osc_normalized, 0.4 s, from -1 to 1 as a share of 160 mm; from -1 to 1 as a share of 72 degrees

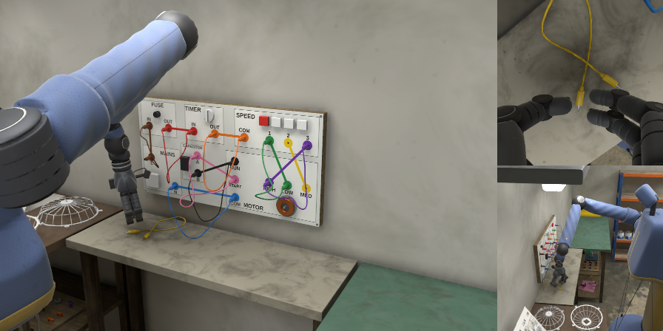R 732 164 870, 7 -10 -99, -63 -77 3, 20, tips 0 -22 159, 15 21 160, -15 20 160. Base. Camera -398 -933 1526, 83 48 -29, 50 -87 -1

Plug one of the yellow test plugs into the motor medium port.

[0.043, -0.054, -0.240, 0.009, 0.034, 0.008, 0.73, 0.000, 0.000, 0.000, 0.000, 0.000, 0.000, 0.000, 0.000, 0.000, 0.000, 0.000, 0.000]
